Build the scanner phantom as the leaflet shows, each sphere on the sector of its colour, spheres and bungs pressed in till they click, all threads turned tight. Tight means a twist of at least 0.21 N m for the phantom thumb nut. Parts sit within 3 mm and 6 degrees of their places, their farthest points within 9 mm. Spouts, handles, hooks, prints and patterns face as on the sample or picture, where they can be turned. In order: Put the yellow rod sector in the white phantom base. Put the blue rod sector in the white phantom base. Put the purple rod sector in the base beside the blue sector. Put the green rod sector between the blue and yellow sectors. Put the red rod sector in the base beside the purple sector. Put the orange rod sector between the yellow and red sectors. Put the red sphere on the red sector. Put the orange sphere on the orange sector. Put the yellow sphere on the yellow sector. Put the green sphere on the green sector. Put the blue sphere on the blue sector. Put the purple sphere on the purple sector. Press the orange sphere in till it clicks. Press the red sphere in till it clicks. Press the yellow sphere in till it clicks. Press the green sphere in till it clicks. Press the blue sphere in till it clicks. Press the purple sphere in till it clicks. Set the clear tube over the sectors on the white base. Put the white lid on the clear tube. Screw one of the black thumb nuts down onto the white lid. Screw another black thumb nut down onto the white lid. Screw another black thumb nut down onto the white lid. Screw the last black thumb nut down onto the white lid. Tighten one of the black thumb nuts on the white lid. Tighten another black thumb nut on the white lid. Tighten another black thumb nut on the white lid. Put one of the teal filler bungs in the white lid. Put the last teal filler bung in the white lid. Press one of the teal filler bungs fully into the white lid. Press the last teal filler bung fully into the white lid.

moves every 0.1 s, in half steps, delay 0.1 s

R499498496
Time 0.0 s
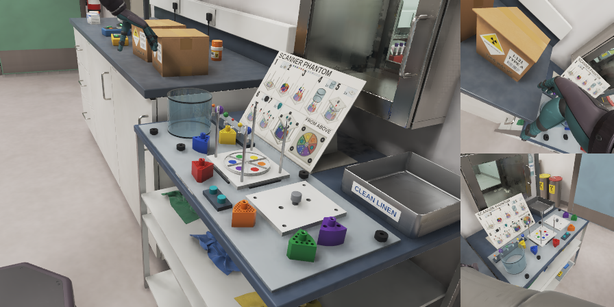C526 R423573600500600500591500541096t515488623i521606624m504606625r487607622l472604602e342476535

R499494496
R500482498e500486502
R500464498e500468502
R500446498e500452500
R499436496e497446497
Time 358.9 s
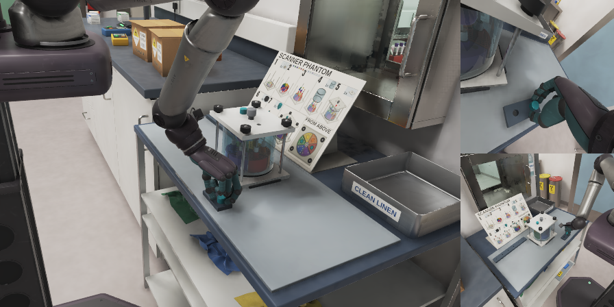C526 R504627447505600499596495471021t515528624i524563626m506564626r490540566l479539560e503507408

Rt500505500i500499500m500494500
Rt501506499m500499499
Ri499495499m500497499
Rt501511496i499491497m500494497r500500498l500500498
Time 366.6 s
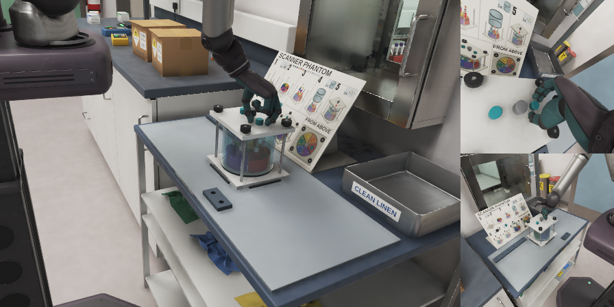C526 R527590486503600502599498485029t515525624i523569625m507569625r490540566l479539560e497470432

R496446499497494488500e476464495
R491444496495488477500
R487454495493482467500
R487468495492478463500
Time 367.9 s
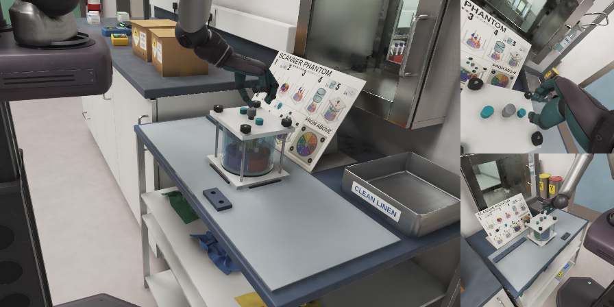C526 R525578485532595499595468502030t519526624i524573626m507570626r490540566l479539560e494465435

Rt549543478i503560482m499557496r496527548l497508529
Rt534556462i502555474m498568482r493579545l487543544
Rt501557456i500532478m498552475r494597513l478573525
Rt489537471i500513487m498522485r496573482l484569497
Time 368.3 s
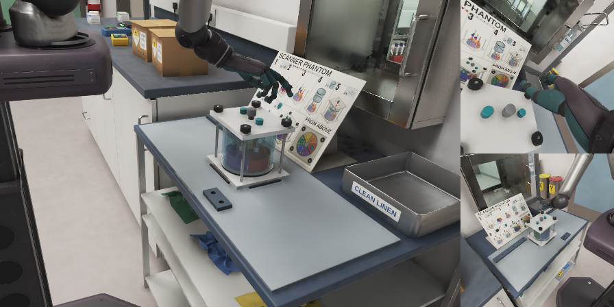C526 R525578485532595499595468502039t569586587i527638603m505642613r484613619l464580605e494465435

Rt490516487i500503497m499510491r500522488l495536487
Rt496501501i496490510m499497503r500503498l500514490
Rt497486510i490460526m499458520r501480511l501498501
Rt489472513i491429526m500411506r504431510l507461514
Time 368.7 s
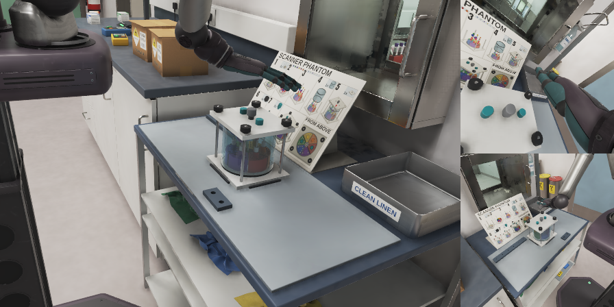C526 R525578485532595499595468502018t557598580i521626613m504636616r483632609l459618591e494465435

Rt478460507i496424512m502408466r506408475l515427495
Rt470459496i500451500m503444449r505432450l515434468
Rt478471493i500480497r502475456l504465458
Rt488486494i500495499r501497481l505491476
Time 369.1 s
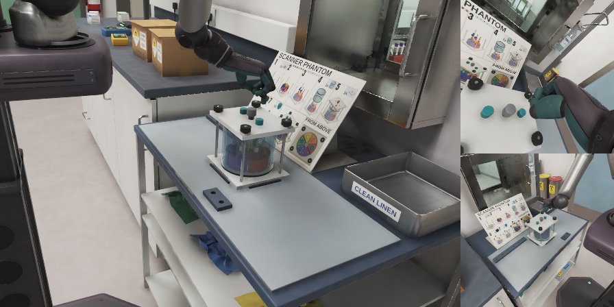C526 R525578485532595499595468502000t528551583i517553626m506544577r489540572l475539569e494465435

Rt495494499i500497499m500500497r501500494l503500494
R500502498t497496499i501495499l502500496
R498516498l501501497
R498534498
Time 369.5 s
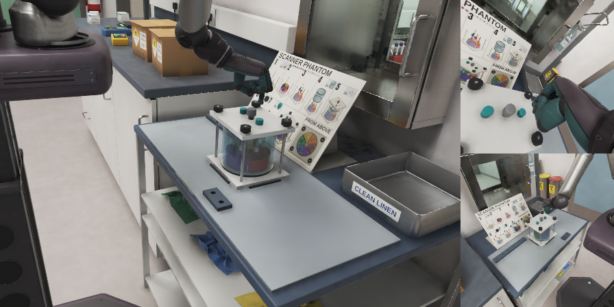C526 R525579485532595499595468502000t522545581i517549625m506544574r490540566l478539560e494465435

R498542498i500499500
R500542498e526544506
R500532498e519536504
R498526498e515528503
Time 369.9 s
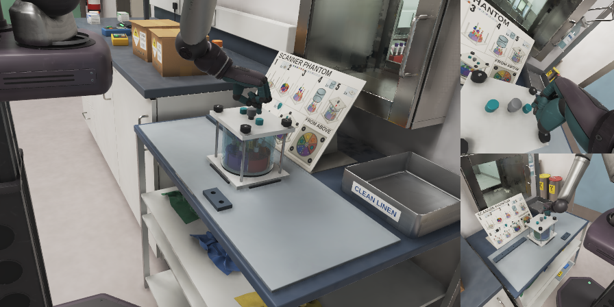C526 R525586485532595499595468502000t521544580i518547624m506544574r490540566l478539560e499473436

R496522499e512524506
R495522497e512524506
R493524495e512524506
R491532496e514530507
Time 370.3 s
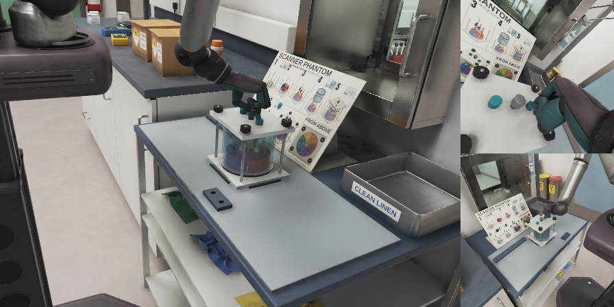C526 R525588485533594499594467502000t521544580i517548625m506544574r490540566l478539560e500476437

R490538494i500501500e514532507
R492544494e516536507
R492548494i500499500e515536505
R492550494i500498500e515538505
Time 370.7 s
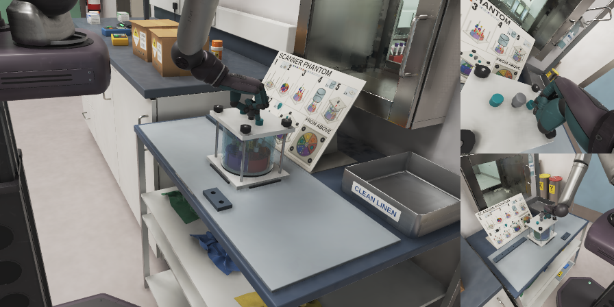C526 R524589485536593500593464502000t521544580i517551625m506544574r490540566l478539560e501478438

R494552493i500497499
Ri501494498
Ri501491497
R504550491i502490497
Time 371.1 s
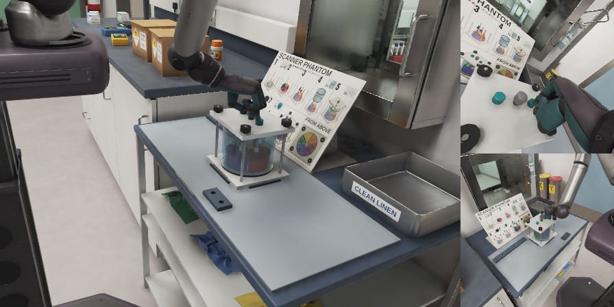C526 R523589486537593501593463502000t521544580i516555626m506544574r490540566l478539560e502479438

Ri502489497
R502548491i502488496
R506538492i502488496
R509524494i502489497
R511506495i502489496
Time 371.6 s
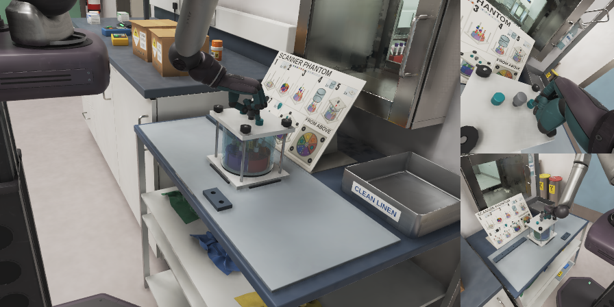C526 R524589485536593500593464502000t521544580i517551626m506544574r490540566l478539560e501478438

R510488498i502489496
R504468499i501493498
R497450505i501494497
R483446526i500499500e477456507
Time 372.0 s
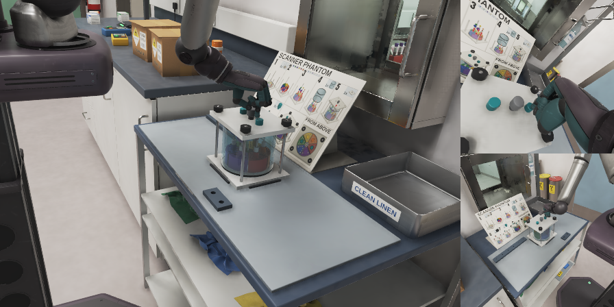C526 R525584486532595499595468502000t521544580i518541622m506544574r490540566l478539560e498471437

R469454552i499503501e486472530
R459472575i499505502e498496556
R455490584i499505502e505514570
R461514572e513534569
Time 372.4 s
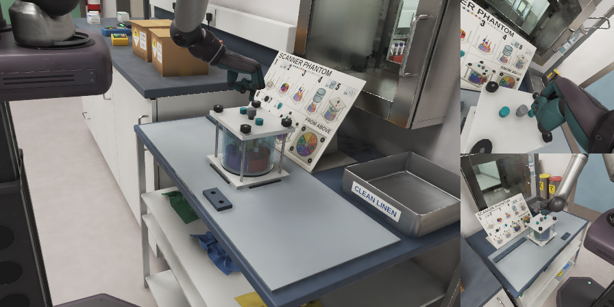C526 R519578497532595499595468503000t521544580i518546624m506544574r490540566l478539560e496468445

R471530552i500502501e518544555
R483538524
R494538508500500500500
R498534500
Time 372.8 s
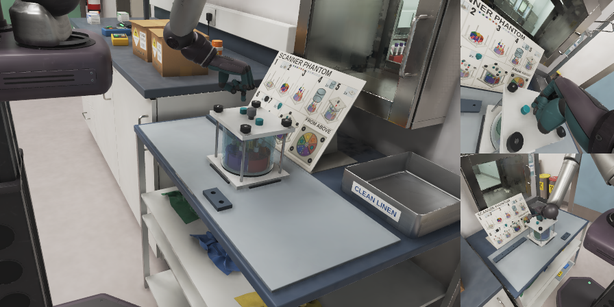C526 R515584504532595499595468502000t521544580i518548625m506544574r490540566l478539560e499476453

R498526498
R497522497
R497522495
R495526495
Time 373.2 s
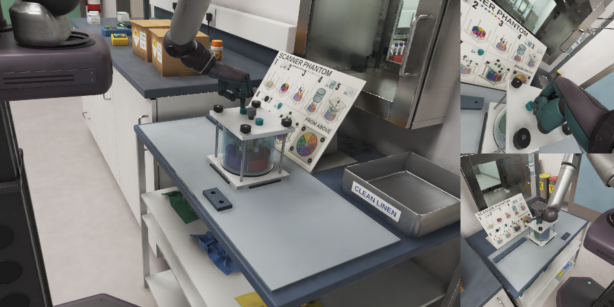C526 R515588504533595499595467502000t521544580i517549625m506544574r490540566l478539560e500479454

R492532494
R492538492
R492544492i500498499
R494548491i500497499
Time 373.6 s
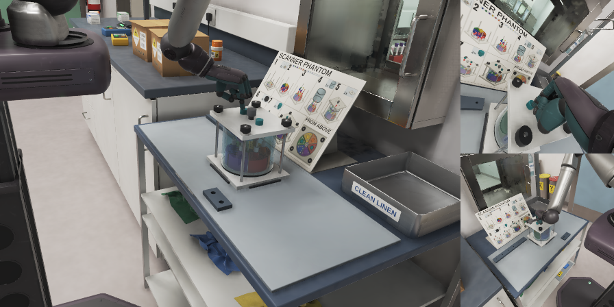C526 R514589504535594500594465502000t521544580i517552626m506544574r490540566l478539560e501481456

R495552489i500494498
hold
Ri501490497
Ri502488496
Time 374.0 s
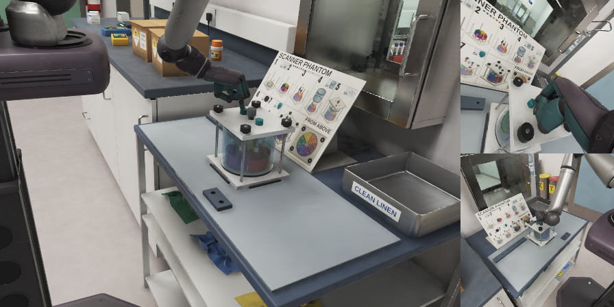C526 R513589504537593501593463502000t521544580i516555627m506544574r490540566l478539560e501482457

hold
Ri502490497
R504548489i502486495
R506538490i502485495
R508524492i503484495
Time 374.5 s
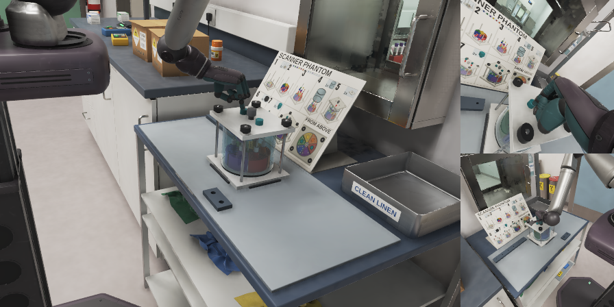C526 R514589504537593501593463502000t521544580i516553626m506544574r490540566l478539560e501482457

R509506494i502486495e500492482
R507486496i502487495
R503466497i502488495
R499444496499500504500
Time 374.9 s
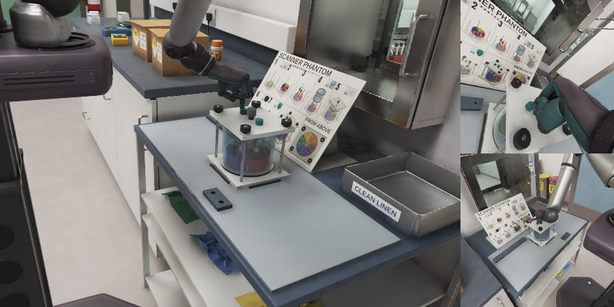C526 R516587504532595499595468502000t521544580i519540621m506544574r490540566l478539560e500478454

R494418483499500504500i500501500
R488404464500498508500i499504502e451402429
R482404436501496514500i499506503
R476414411502494520500
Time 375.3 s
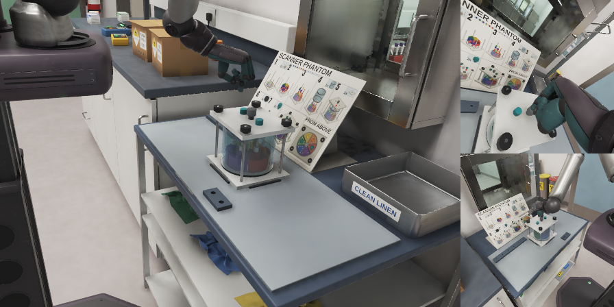C526 R514571499528596499596472503000t521544580i518544623m506544574r490540566l478539560e492461442

R471426396503492522500i499504501
R467434390501492524500e356388387
R468442394501492524500i500502501
R471450406501492522500
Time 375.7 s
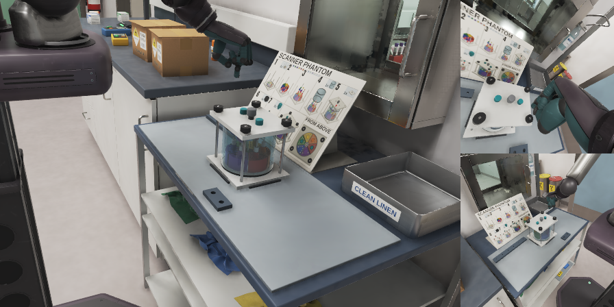C526 R508559480514599501599486508000t521544580i518546624m506544574r490540566l478539560e468441422

R476462428500494516500
R482472449501496512500
R492484471
hold
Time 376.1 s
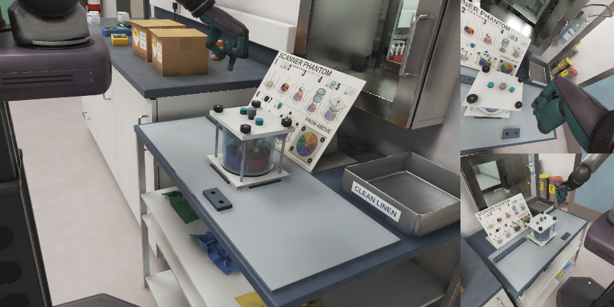C526 R505553470506600502599494511000t521544580i518547624m506544574r490540566l478539560e445431421

hold
R500500498
hold
hold
Rt499500508i499510503m500500504r500500501
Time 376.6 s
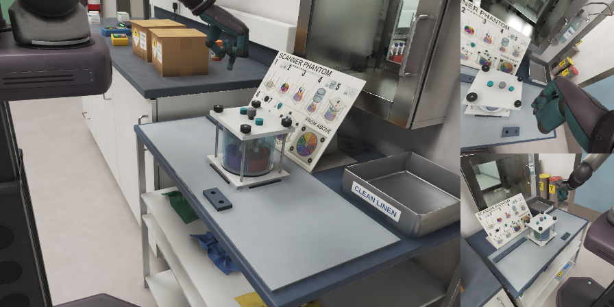C526 R505553469505600502599494511000t521544580i518547624m506544574r490540566l478539560e445431421

Rt498492529i498527505m499504522r499499513l501498505
Rt495468542i501546502m498526543r498513541l500500526
Rt495451532i503543498m498552543r497544552l497525546
Rt497455513i502530495m499551525r498560538l493560536
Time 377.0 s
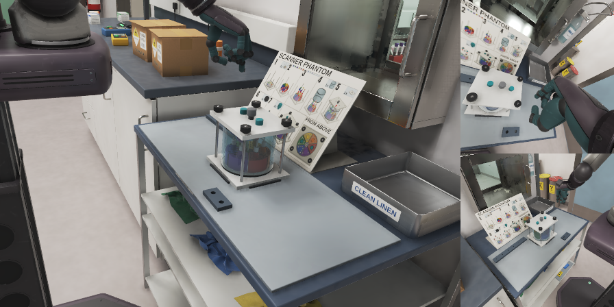C526 R505553469505600502599494511051t517515623i518592628m504569619r488554609l477541591e445431421

Rt499473500i503514497m500535507r499550513l494561513
Rm500516500r500523500l498538496
Rm500507499r500511498l500514495
Rl501505498
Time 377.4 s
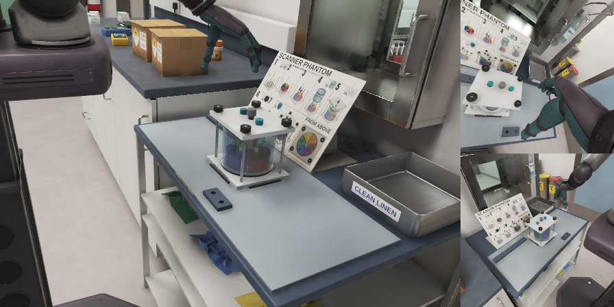C526 R505553469506600502599494511096t515489623i521605624m504605626r487603622l472603603e445431421

Ri500501500l500502499
hold
hold
hold
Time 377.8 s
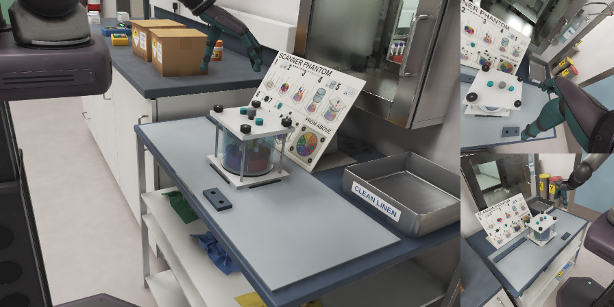C526 R505553469506600502599494511096t516488623i521606624m504606625r487607622l472604602e445431421

hold
hold
hold
hold
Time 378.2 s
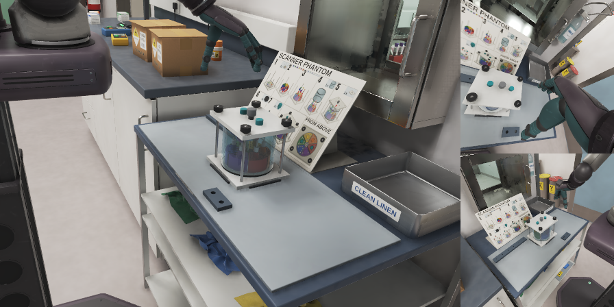C526 R505553469506600502599494511096t516488623i521606624m504606625r487607622l472604602e445431421

hold
hold
hold
hold
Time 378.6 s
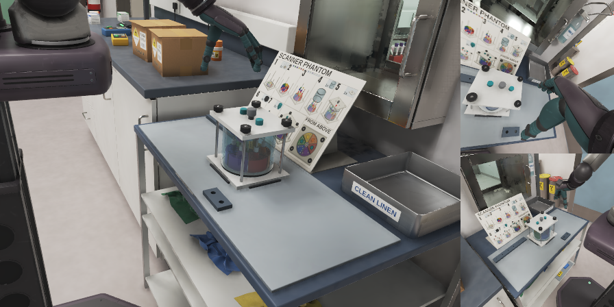C526 R505553469506600502599494511096t516488623i521606624m504606625r487607622l472604602e445431421

done
